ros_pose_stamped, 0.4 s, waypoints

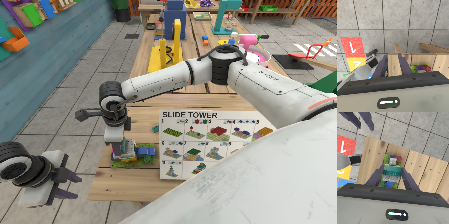R 444 16 118, 8 19 -98, 93 -36 0, 63. L 380 200 78, 0 0 -100, 93 -36 0, 40. Base. Head -29 50. Camera 137 -37 610, 56 -31 -77, -48 -88 0
right_pose: {position: {x: 0.4435, y: 0.0160, z: 0.1184}, orientation: {x: -0.821, y: -0.561, z: -0.087, w: 0.058}}
right_gripper: {position: 0.0628}
left_pose: {position: {x: 0.3799, y: 0.2005, z: 0.0777}, orientation: {x: -0.826, y: -0.564, z: -0.001, w: 0.002}}
left_gripper: {position: 0.0396}
base: {forward: 0.0000, left: 0.0000, turn_left: 0.000}
head: {pan: -0.502, tilt: 0.876}

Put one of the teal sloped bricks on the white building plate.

right_pose: {position: {x: 0.4389, y: 0.0117, z: 0.0924}, orientation: {x: -0.823, y: -0.559, z: -0.087, w: 0.059}}
right_gripper: {position: 0.0528}
left_pose: {position: {x: 0.3801, y: 0.2009, z: 0.0784}, orientation: {x: -0.829, y: -0.560, z: -0.002, w: 0.001}}
base: {forward: 0.0000, left: -0.0001, turn_left: 0.000}
